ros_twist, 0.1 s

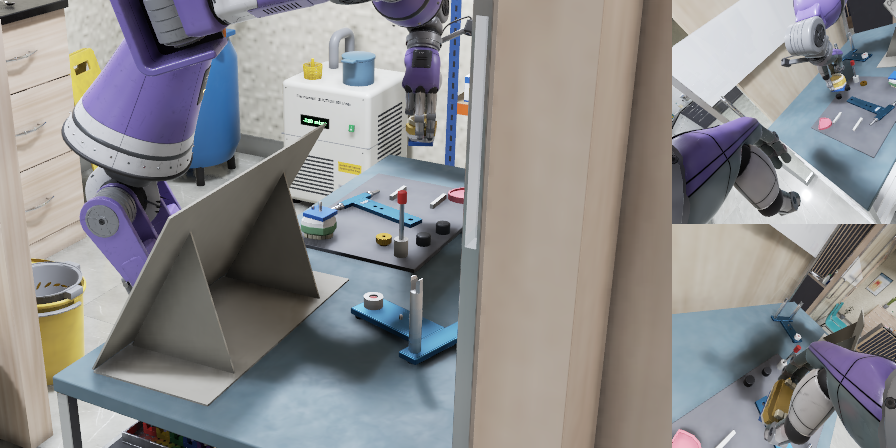R 474 -98 175, 0 1 -100, -6 -100 -1, 53, tips 15 11 124, 24 79 126, 6 78 126, -10 42 56. L 448 265 292, 0 0 -100, -71 71 0, 39, tips 15 -20 124, 24 -73 125, 7 -74 126, -10 -41 66. Base. Camera 510 -1973 798, -10 91 -40, 99 11 0

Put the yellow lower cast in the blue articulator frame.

right_twist: {linear: {x: 0.000, y: -0.233, z: 0.003}, angular: {x: -0.03, y: 0.01, z: -0.33}}
right_gripper: {position: 0.038}
right_thumb: {thumb_x: 0.000, thumb_y: 0.000, thumb_z: 0.000}
right_index: {index_x: 0.000, index_y: 0.000, index_z: 0.000}
right_middle: {middle_x: 0.000, middle_y: 0.000, middle_z: 0.000}
right_ring: {ring_x: 0.000, ring_y: 0.013, ring_z: -0.007}
left_twist: {linear: {x: 0.000, y: 0.000, z: 0.000}, angular: {x: 0.00, y: 0.00, z: 0.00}}
left_gripper: {position: 0.039}
left_thumb: {thumb_x: 0.000, thumb_y: 0.000, thumb_z: 0.000}
left_index: {index_x: 0.000, index_y: 0.000, index_z: 0.000}
left_middle: {middle_x: 0.000, middle_y: 0.000, middle_z: 0.000}
left_ring: {ring_x: 0.000, ring_y: 0.000, ring_z: 0.000}
cmd_vel: {linear: {x: 0.000, y: 0.000}, angular: {z: 0.00}}
